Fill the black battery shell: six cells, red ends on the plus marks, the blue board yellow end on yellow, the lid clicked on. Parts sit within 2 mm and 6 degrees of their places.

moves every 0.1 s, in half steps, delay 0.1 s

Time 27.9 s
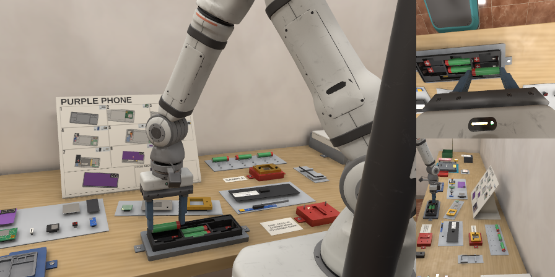C518 R482613427500600500407500463064e523474406

R500518500
R500516500500500500510
R500510500500500500506
hold
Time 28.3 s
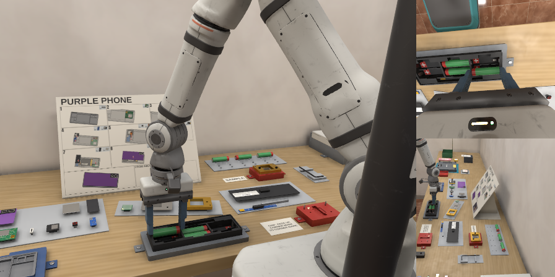C518 R482617427500600500407500463064e520476407

hold
hold
hold
R502486501500502500500
R507472508500506500500
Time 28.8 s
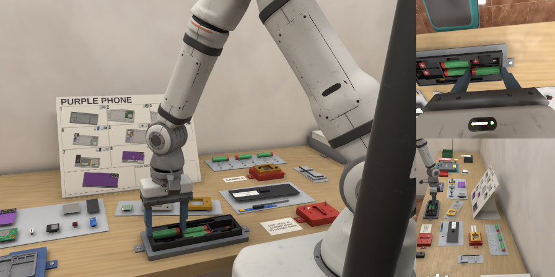C518 R482617427500600500407500463070e520477407

R528470530500526500500
R549478556500546500508
R568490582500566500500
R578496593500576500500
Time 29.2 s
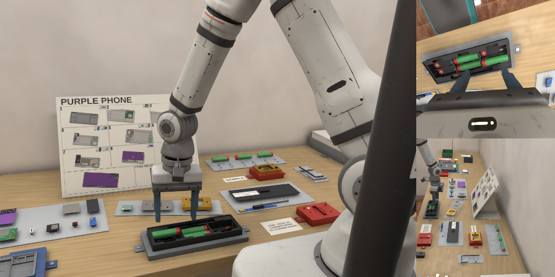C518 R488612435500600500401500484077e526473409

R582500599500582500500
R580500603500582500500
R574500607501584498500
R570500611501586498500
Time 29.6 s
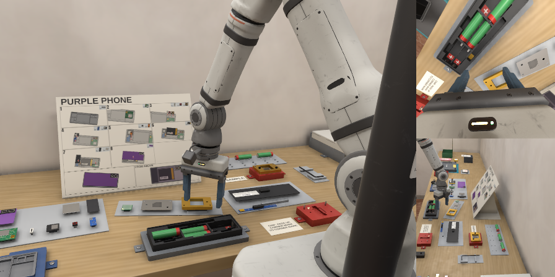C518 R506612458499600499412500547078e538474422

R562500614501586498500
R556502618501586498500
R548502621501588498500
R540502624501588498500
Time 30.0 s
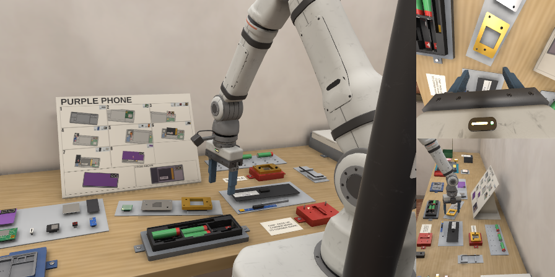C518 R517612479500600499448500586078e543477431

R530500626502588501500
R521500626502588501500
R511500629500588500500
R504500630501586498500
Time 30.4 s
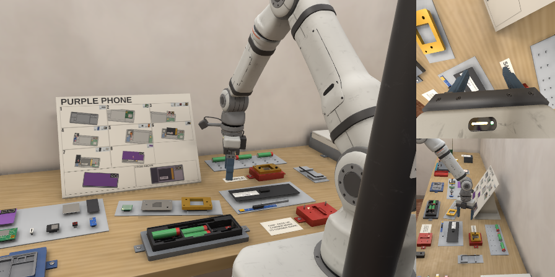C518 R522612505499600500508500600078e547485444

R498502629501584498500
R491500628500582500500
R487500628502582501500
R484500625502580501500
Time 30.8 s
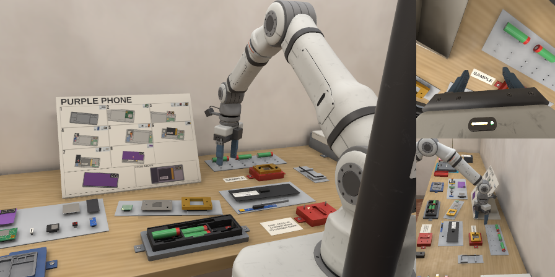C518 R521612531500600499562501578078e547500457

R483502609502570501500
R484506587502556501500
R490514559502536501500
R496518533502520501500
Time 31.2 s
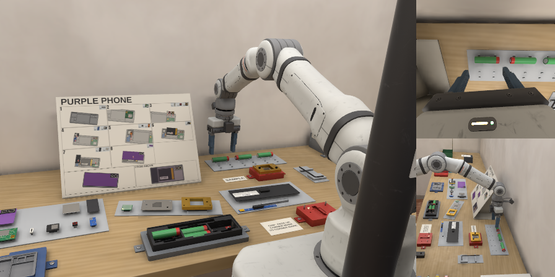C518 R518613551500600500591500542078e545520468

R498516514500508500500
R497510505
hold
R500502500502500501500
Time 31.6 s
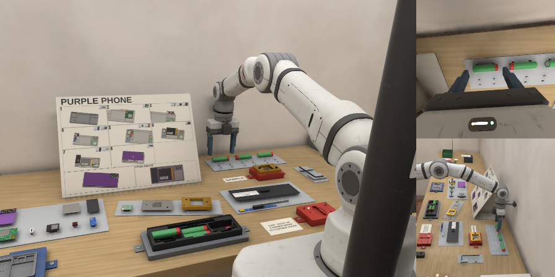C518 R518616554500600499593500537078e545529471

hold
hold
hold
R500508500
R500514500500502500500
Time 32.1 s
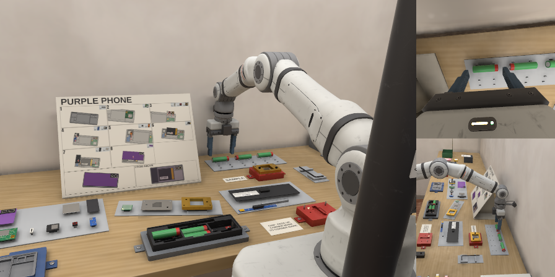C518 R518616555500600500593500537078e545528471

R500518500
R500514500
R501508498
R501504498500500500480
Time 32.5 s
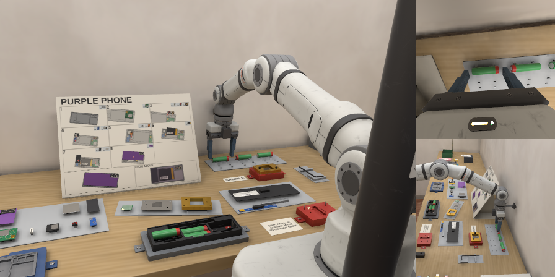C518 R517619555500600500593500536078e545530471

hold
hold
R500500500
hold
